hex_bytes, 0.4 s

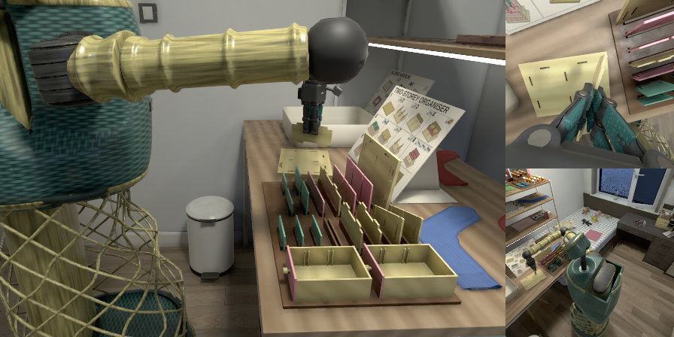R 194 309 1143, 0 100 -1, -52 -1 -85, 3. Base. Camera 460, 0 37 93, 100 -1 0

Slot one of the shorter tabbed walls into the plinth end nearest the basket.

5AE3E88307EE7FB582FFF800800800
